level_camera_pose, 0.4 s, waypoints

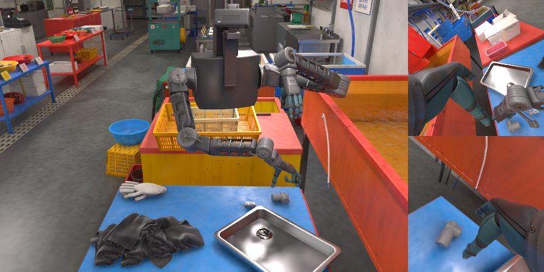R 354 864 1409, 1 100 -1, 100 -1 7, 95, tips 15 -8 124, 24 101 126, 7 102 125, -10 40 66. L 335 504 1394, 0 100 0, -15 0 99, 96, tips 15 12 123, 21 -106 124, 4 -106 125, -13 -107 122. Base. Camera 1004, -1 40 92, 100 2 0
R589716602501600499600499507095t500500500i500500500m500500500r500500500 L584626599500600500485500599096t500500500i500500500m500500500r500500500 B500500500

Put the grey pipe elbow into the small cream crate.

R589716604501600499599499511094r500500499 B499500500
